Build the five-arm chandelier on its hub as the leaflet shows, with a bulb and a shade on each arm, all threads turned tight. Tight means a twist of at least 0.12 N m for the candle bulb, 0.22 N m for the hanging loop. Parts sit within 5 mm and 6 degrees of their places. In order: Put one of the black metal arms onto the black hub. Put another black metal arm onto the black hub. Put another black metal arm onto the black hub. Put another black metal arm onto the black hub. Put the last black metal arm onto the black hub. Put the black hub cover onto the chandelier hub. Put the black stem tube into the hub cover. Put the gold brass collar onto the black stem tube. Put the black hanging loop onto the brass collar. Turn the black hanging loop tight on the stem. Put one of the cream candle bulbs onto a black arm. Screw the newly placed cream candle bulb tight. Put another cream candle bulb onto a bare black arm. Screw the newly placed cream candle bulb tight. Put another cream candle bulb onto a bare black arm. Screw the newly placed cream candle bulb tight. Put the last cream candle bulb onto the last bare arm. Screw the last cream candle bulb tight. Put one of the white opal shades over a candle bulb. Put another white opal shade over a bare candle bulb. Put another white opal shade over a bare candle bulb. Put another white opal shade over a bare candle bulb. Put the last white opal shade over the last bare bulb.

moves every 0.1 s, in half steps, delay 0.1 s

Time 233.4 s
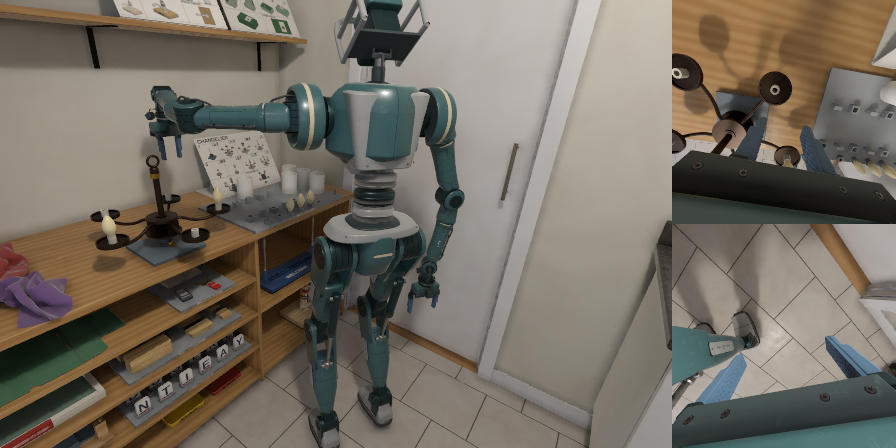C524 R602738565500600500595500532110e610608562 L353587584500600500567500574048e396540524

B500499482
hold
hold
hold
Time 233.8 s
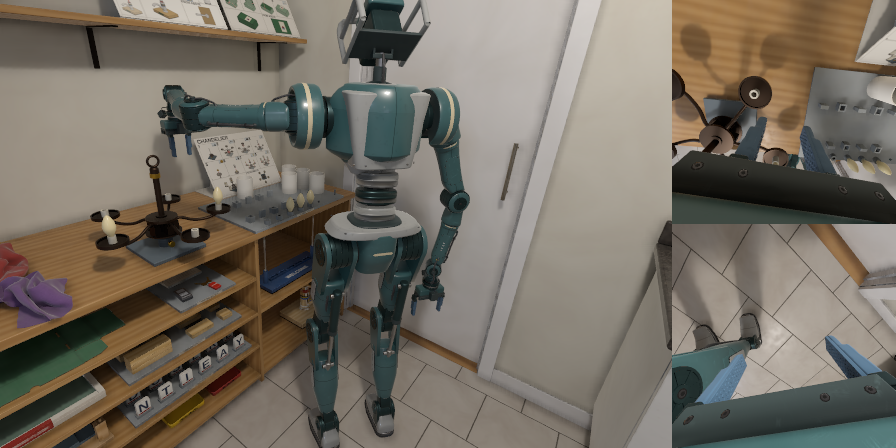C524 R603738563500600500596500529110e611608559 L356587590500600500569500572048e397540528

hold
hold
L513504504500494500500
L531510509500488500500
